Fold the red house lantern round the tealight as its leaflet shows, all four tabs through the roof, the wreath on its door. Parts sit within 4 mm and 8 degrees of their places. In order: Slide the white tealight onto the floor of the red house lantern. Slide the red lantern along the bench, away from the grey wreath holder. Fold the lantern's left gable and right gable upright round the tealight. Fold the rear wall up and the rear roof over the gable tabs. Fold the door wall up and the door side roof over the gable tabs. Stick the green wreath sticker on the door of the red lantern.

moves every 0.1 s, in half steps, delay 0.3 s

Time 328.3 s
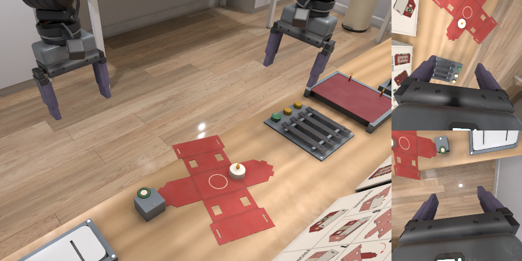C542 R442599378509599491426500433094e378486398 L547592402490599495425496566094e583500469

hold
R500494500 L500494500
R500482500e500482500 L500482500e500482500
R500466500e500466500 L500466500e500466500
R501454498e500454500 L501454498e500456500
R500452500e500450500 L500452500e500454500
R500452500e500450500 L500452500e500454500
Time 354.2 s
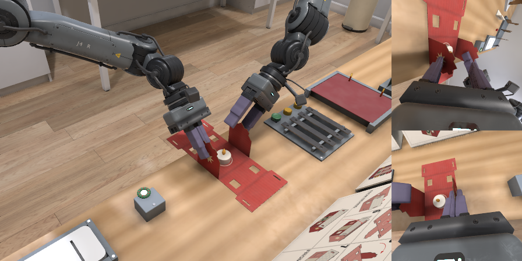C542 R506639385548570447424502435005e406564400 L522630400444567452449426456064e583530483

L491506478492498510500
L483510475490498509500
L479514474490498509500
L479516482492500510500
L485514488494500506500
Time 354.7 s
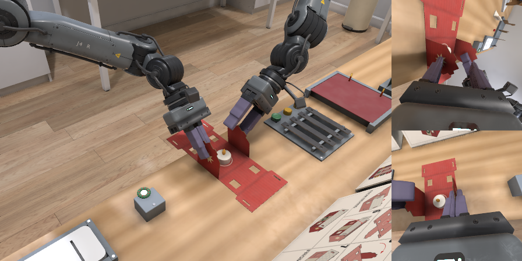C542 R506639385548570447424502435005e406564400 L521631398441564450452423458064e581532482

hold
L500498500
L514486513503500497500e518480508
L529476527507500492500e531464519
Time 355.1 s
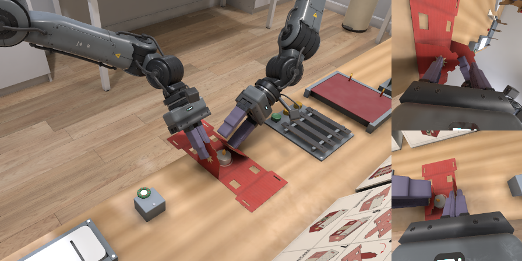C542 R506639385548570446424502435005e406564400 L517634394438557446457418463064e577537480

L543482536510500489500
L546496539513500487500
L548506527510500489500
L545512511508500490500
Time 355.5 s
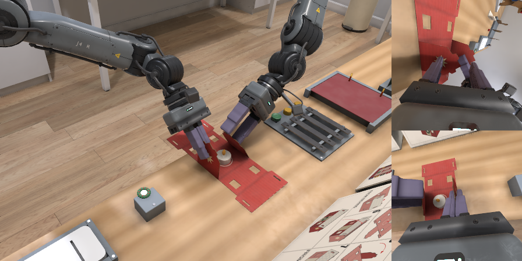C542 R506639385548570447424502435005e406564400 L520631396440560447455420461064e580533482

L533510497
L524504485503500499500
L523502476504496499500
L528500469506490500500
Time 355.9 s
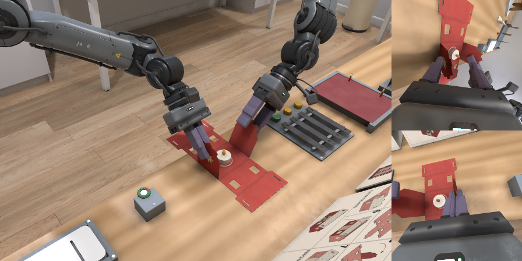C542 R506639385548570446424502435005e406564400 L531632402446569452448427455064e584528485

L530504468517474500500
L532506469528456497500
L530508468535442497500
L530510468539436497500
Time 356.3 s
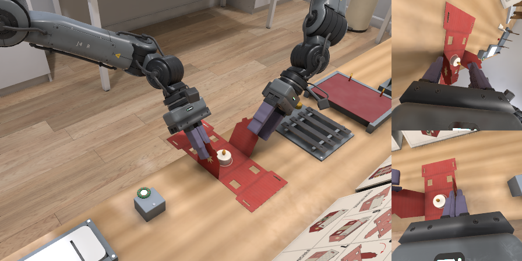C542 R506639385548570446424502435005e406564400 L537633398448571452450429450064e584527482

L528512469541434497500e488508456
L526514469541434497500
L521518469543434498500
L515522474543434498500
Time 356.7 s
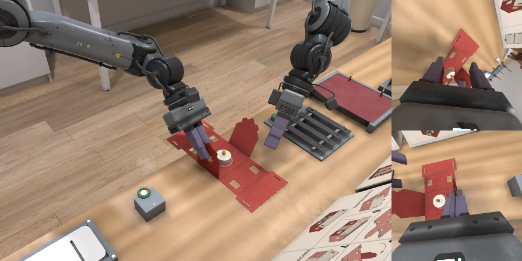C542 R506639385548570446424502435005e406564400 L544635391469584455476447418064e583529478

L508528475544434496500
L504534482542436495500
L498534489537444498500
L496534499532452498500
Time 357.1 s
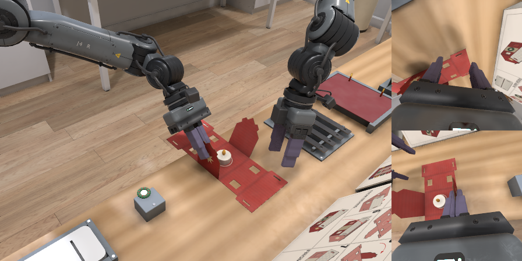C542 R506639385548570446424502435005e406564400 L549638384489596474523476405064e577533464

L496528501520470498500
L496520499509488499500
L500514500
L498508499
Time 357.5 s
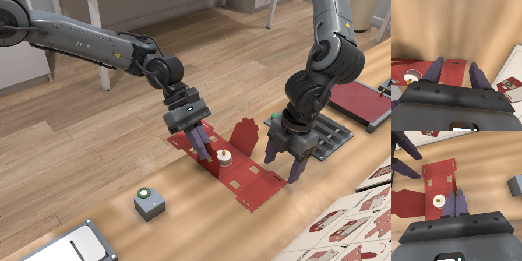C542 R506639385548570446424502435005e406564400 L550646381497600499561501421064e561537445

L499508502500500500500
L500506500
L498504499
L500504500
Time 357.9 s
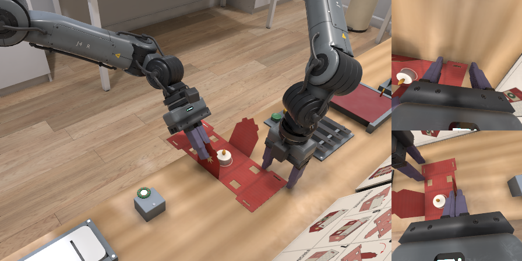C542 R506639385548570446424502435005e406564400 L549649381498600503566504425064e556538440

L500504500
L500504500
hold
hold
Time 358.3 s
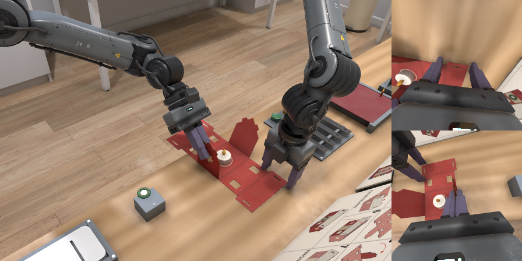C542 R506639385548570446424502435005e406564400 L549650381498600503566504425064e555538440

R496512499
R500508500
R502506501
R502502501
hold
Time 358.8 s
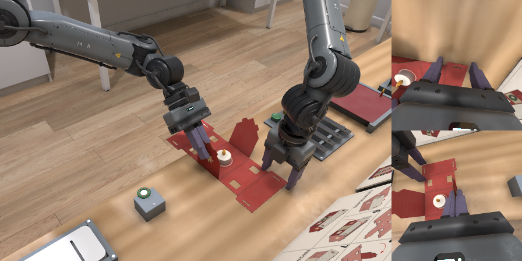C542 R506639385547570446424501435005e406564400 L549651381498600503566504425063e555538440

hold
hold
L497502503
L494500504
L491500507
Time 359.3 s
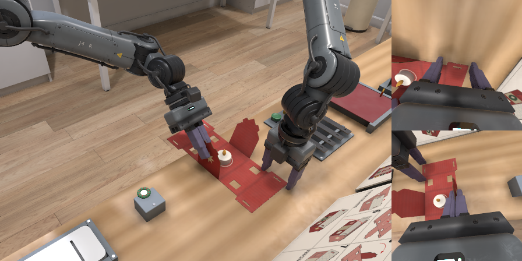C542 R507639385547570446424501435005e407564401 L549651381498600503566503425064e555538440

L493500508
L494500506
L492502506
L492500504
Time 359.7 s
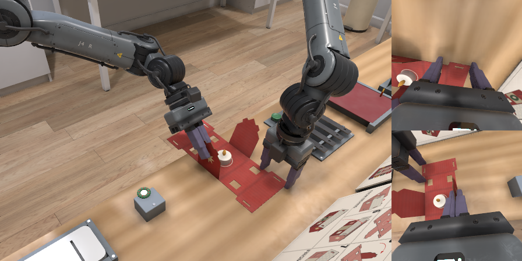C542 R507639385547570446424500435005e407564401 L548650382498600503566503425064e556539441

L492498504
L492492504
L494488504500504500500
L496486505498516499500
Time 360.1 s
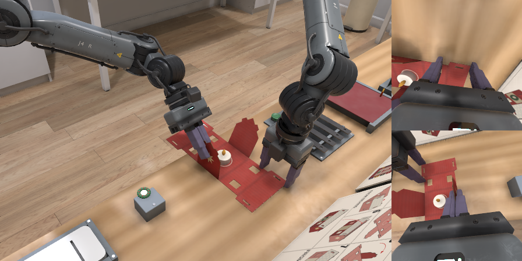C542 R507639385547570446424500434005e407564400 L548650382498600503566503425065e556539442

R502502501 L500484506496528499500
L501480509496536499500
L501476509498538499500
L501474511502538501500
